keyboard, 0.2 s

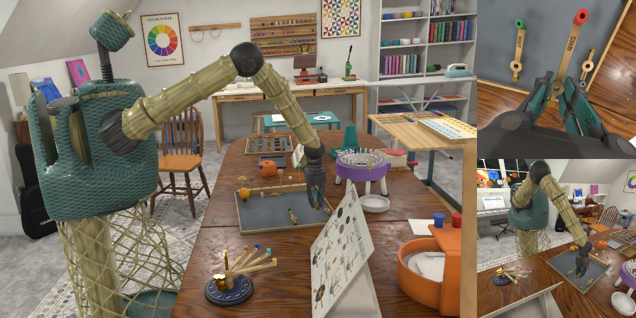R 272 713 1487, 1 100 0, 100 -1 7, 21. Base. Camera 1560, -2 32 95, 100 8 0

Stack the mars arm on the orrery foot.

> a2 r47 s3 e1 x21
